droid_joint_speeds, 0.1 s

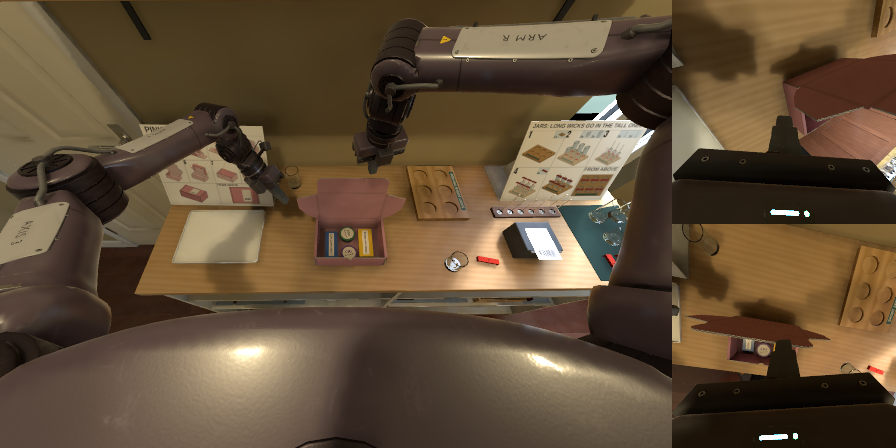R joints 112 24 -113 94 -71 9 144, 541 -95 321, 17 0 -98, 26 -97 5, 0. L joints 75 35 -89 61 -74 23 96, 545 167 175, -17 -47 -87, -29 -82 50, 0. Torso joints 928. Base. Head 0 60. Camera 124 1 762, 49 0 -87, 0 -100 0

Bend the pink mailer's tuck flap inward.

[-0.17, 0.01, -0.05, 0.00, 0.11, -0.16, 0.00, 1.00, 0.00, 0.00, 0.00, 0.00, 0.00, 0.00, 0.00, 1.00, -0.001, 0.000, 0.000, 0.00, 0.00, 0.00]
